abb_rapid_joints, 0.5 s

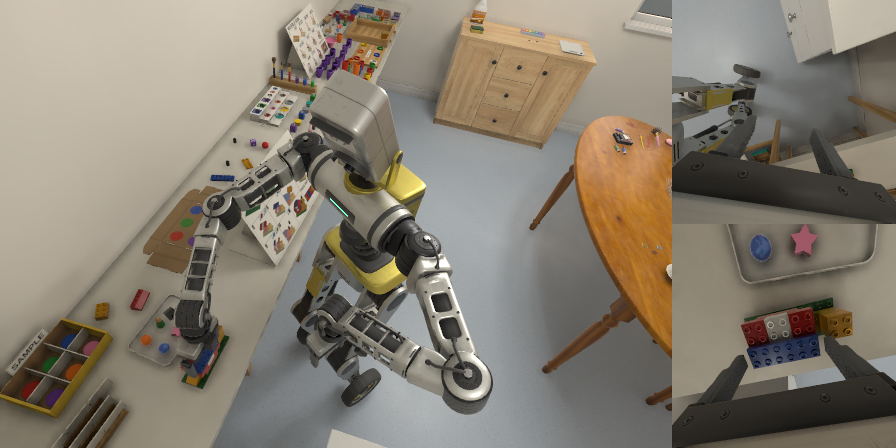R joints 73 3 -88 54 -105 81 106, 527 -3 865, 1 0 -100, -81 -59 -1, 107. L joints 96 64 -110 141 81 -79 -9, 279 210 947, 0 0 -100, 100 7 0, 74. Torso joints 452. Base. Camera 588 495 1892, -47 -49 -74, -79 61 10
T_ROB_R: MoveAbsJ [73.5,2.6,-87.9,54.0,-104.5,81.2,106.3], vmax, fine, tool0;
T_ROB_R: g_MoveTo 106.7;
T_ROB_L: MoveAbsJ [96.4,63.8,-110.1,140.5,80.8,-78.8,-8.9], vmax, fine, tool0;
T_ROB_L: g_MoveTo 74.4;
Set_torso [451.8];
Set_base [0.0,0.0,0.0];

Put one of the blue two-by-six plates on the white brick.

T_ROB_R: MoveAbsJ [74.6,2.8,-87.4,54.8,-103.7,82.7,106.0], vmax, fine, tool0;
T_ROB_R: g_MoveTo 66.7;
Set_base [-0.2,0.0,0.0];
